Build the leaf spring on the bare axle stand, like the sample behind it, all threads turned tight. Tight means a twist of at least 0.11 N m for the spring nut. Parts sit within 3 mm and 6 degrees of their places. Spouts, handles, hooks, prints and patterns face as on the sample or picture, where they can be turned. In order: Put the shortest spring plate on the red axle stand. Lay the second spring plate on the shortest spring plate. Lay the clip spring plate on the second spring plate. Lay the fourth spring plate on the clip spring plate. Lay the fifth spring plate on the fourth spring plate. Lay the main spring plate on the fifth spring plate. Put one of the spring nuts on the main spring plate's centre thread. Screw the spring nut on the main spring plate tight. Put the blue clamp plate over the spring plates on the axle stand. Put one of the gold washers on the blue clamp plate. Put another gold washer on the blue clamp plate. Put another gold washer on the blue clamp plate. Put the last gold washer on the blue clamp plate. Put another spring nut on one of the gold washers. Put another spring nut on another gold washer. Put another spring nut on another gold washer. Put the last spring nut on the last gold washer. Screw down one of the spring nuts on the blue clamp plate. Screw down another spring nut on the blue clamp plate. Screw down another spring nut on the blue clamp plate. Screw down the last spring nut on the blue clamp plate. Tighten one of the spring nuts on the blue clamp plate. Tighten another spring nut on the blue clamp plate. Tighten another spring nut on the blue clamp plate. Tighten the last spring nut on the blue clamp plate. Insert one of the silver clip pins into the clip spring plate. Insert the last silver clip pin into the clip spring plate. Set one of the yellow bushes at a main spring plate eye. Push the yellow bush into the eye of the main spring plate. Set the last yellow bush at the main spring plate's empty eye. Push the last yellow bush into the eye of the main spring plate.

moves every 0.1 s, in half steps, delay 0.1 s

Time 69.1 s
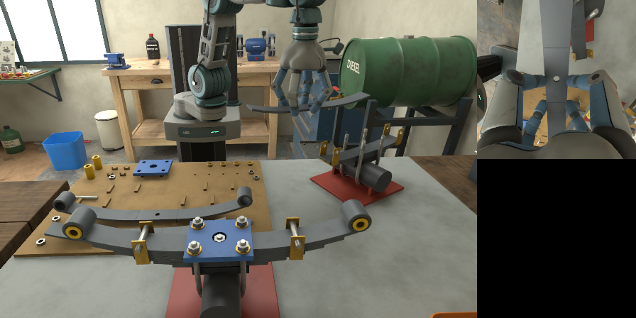C528 R539557435500600500456500410054t500463656i536500656m500536656r464500656e489493488

R504496517500496500500i453503470m502452470r547503471e494498502
R501496509i453503470m502452470r547503471e497500499
Ri453503470m502452470r547503471e497498499
Ri453503470m502452470r547503471
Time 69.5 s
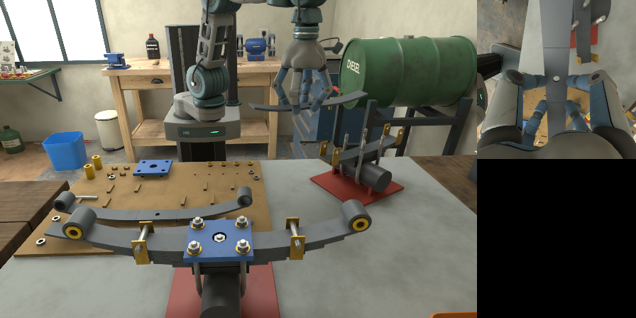C528 R540557438500600500458499409054t500463656i536500656m500536656r464500656e488492489

Ri453503470m502452470r547503471
R498496501502500499500i453503470m502452470r547503471
R501496502i453503470m502452470r547503471
R507498500i453503470m502452470r547503471
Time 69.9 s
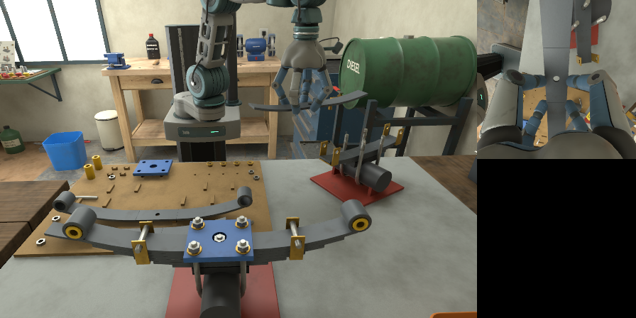C528 R540557439500600500458500409054t500463656i536500656m500536656r464500656e488492489

R516502499501498497500i453503470m502452470r547503471
R536514496501496497500i453503470m502452470r547503471
R557524492501494497500i453503470m502452470r547503471
R579534490500490500500i453503470m502452470r547503471
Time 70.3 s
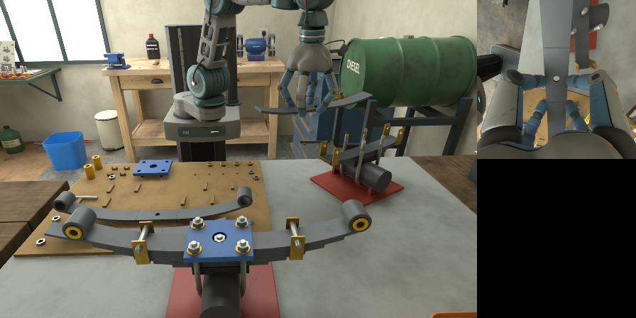C528 R547561438500600501460501408054t500464656i536500656m500536656r464500656e493494486

R593538490499490498500i453503470m502452470r547503471
R599542491501490497500t500530487i453503470m502452470r547503471
R595540489501490497500i453503469m502452469r547503471
R583536489501490497500i453503469m502452469r547503471
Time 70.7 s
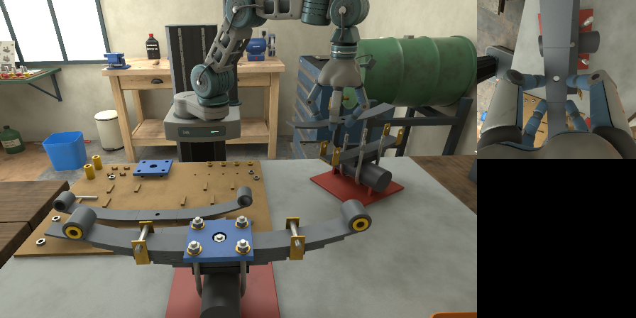C528 R565569435500600501467501406054t500463656i536500656m500536656r464500656e506502481

R568528492500492496500i453503469m502452469r547503471
R544516495500494496500i453503469m502452469r547503471
R522508498i453503470m502452470r547503471
Ri453503470m502452470r547503471
